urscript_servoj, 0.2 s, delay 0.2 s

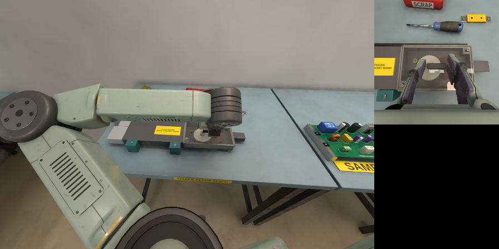R joints -39 108 65 144 95 88 -88, 557 -211 80, 54 -20 -82, -35 -94 0, 49. Torso joints 585. Base. Head -17 45. Camera 234 -24 457, 68 -21 -71, -29 -96 0
servoj([-0.6878, 1.8839, 1.1407, 2.5091, 1.6571, 1.5364, -1.5388])
rq_move(152)
set_torso([0.585])
set_base([0.000, 0.000, 0.0000])
set_head([-0.2962, 0.7859])

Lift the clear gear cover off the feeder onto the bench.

rq_move(183)
set_base([0.000, 0.000, -0.0001])
